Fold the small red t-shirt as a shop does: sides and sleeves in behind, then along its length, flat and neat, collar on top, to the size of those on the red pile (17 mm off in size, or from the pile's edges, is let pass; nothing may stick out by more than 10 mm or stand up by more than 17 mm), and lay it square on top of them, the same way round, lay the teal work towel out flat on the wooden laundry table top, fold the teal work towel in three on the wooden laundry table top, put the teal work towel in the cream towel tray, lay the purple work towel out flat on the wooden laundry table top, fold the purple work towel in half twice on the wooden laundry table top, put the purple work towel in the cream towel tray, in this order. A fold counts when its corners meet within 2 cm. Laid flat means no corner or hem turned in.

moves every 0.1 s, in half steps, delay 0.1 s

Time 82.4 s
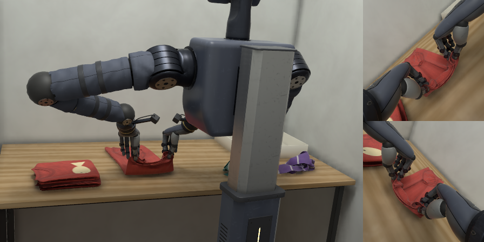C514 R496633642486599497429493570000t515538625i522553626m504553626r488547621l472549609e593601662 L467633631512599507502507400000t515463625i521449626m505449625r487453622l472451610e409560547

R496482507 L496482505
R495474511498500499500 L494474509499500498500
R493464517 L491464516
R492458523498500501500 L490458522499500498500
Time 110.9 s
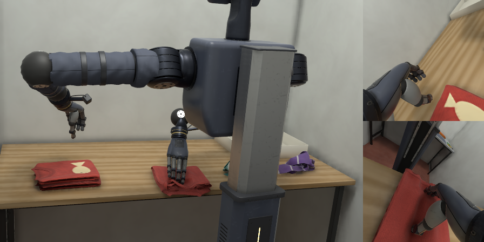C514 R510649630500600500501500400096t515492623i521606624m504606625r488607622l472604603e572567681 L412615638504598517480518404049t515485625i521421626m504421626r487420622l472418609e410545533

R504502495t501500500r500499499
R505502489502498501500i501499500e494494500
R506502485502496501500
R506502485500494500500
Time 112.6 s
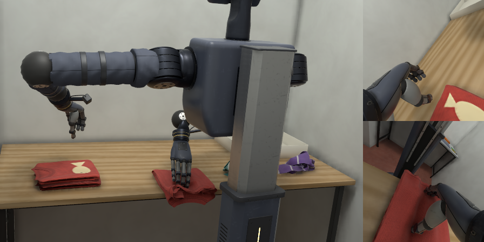C514 R513649622500600500510500400095t515493624i521602625m504605625r488605621l472602604e570567680 L412615638504598517480517404049t515485625i521421626m504421626r487420622l472418609e410545533

R499476502m500494500r500494500l500496502
R500470500500502500500t500503500i500498500m500495500r500495500l500497501e500478506
R500470500498506499500t500506500i500497500m500498500r500494500l500496501e506478508
R501472502498512499500t501525499i500488500m500493500
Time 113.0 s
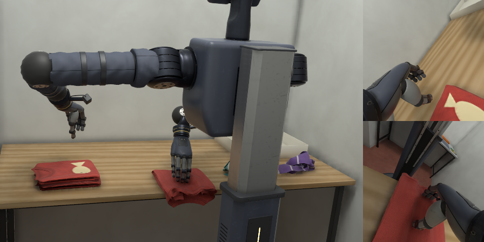C514 R513643622500600500508500400073t515503625i521589626m504592625r488591621l472591609e570563682 L412615638504598517480518404049t515485625i521421626m504421626r487420622l472418609e410545533

R505474504498520499500t499500500i500501500m500498500r500500501l500502499
R509474506498524501500r500502500
R511472511498526501500i500506499r500502500
R514472516498528501500t500495499
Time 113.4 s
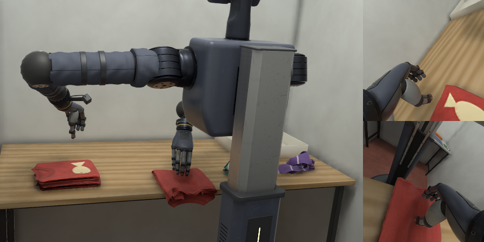C514 R514637624499600498493498400067t515507625i521589626m504589625r488589622l473587610e578560684 L412615638504598517480518404049t515485625i521421626m504421626r487420622l472418609e410545533

R518476519498530501500
R519478522498530501500e555476511
R521480522496530501500e558478507
R522482525496530501500e561482504
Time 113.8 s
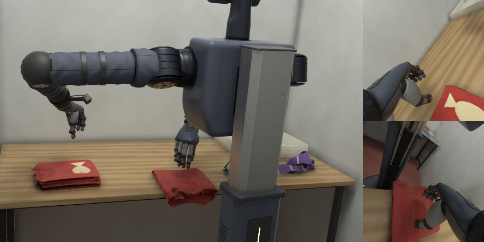C514 R517633627498600497474497403070t515504624i521589625m504589625r488590621l473587610e586556686 L412615638504598517480518404049t515485625i521421626m504421626r487420622l472418609e410545533

R524484527498530501500
R526486528498528501500
R524488525496528501500
R522490525498530501500
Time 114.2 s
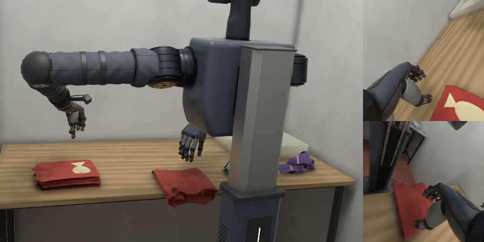C514 R522629633496600495453494412070t515504624i521589625m504589625r488590621l473587610e600553686 L412615638504598517480518404049t515485625i521421626m504421626r487420622l472418609e410545533

R522490525498530501500
R520492524498528501500
R517494523498528501500e546488490
R517494521499530504500e545486487
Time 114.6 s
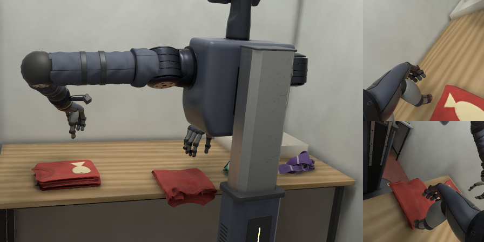C514 R527627639493600494433491426070t515504624i521589625m504589625r488590621l473587610e615550684 L412615638504598517480518404049t515485625i521421626m504421626r487420622l472418609e410545533

R518494519498530506500e548490484
R516494519498528508500e548494482
R515496521498528508500e546494482
R517496521498530506500
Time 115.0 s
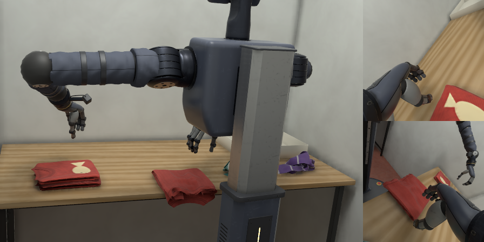C514 R530625643488599495419487443070t515504624i521589625m504589625r488590621l473587610e625548680 L412615638504598517480518404049t515485625i521421626m504421626r487420622l472418609e410544533

R517496521498528506500
R515496521498528506500
R515496521498530508500
R515496521500530508500
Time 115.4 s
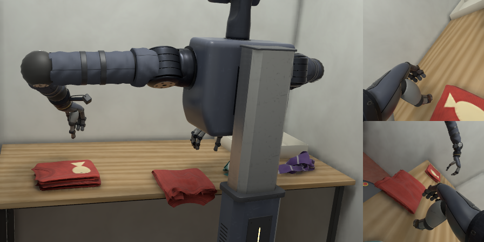C514 R533625647483598496410483459070t515504624i521589625m504589625r488590621l473587610e633548676 L412615638504598517480518404049t515485625i521421626m504421626r487420622l472418609e410544533

R513498520500528506500
R513498520498528506500
R513498520498530506500
R513496520498530506500
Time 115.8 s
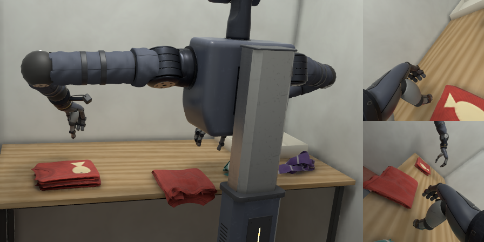C514 R536624652477597500405478480070t515504624i521589625m504589625r488590621l473587610e643553669 L412615638504598517480518404049t515485625i521421626m504421626r487420622l472418609e410544533

R515498521498528508500
R515498523498528508500
R513498522500530506500
R511498520500530506500
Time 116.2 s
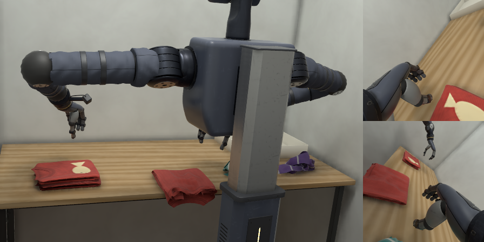C514 R539623657473596504404473501070t515504624i521589625m504589625r488590621l473587610e650557661 L412615638504598517480518404049t515485625i521421626m504421626r487420622l472418609e410544533

R511498520498528506500
R510500517498524506500
R508500517500522506500
R507500514499518504500
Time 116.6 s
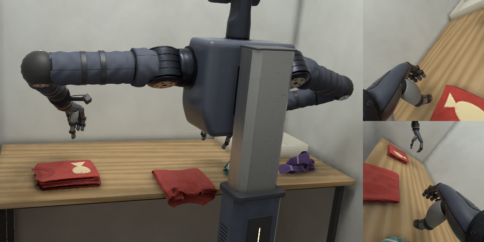C514 R541623661470595509408468523070t515504624i521589625m504589625r488590621l473587610e655561654 L412615638504598517480518404049t515485625i521421626m504421626r487420622l472418609e410544533

R505500512499516504500
R504500509499512504500
R504500507499510502500
R503500505502508501500
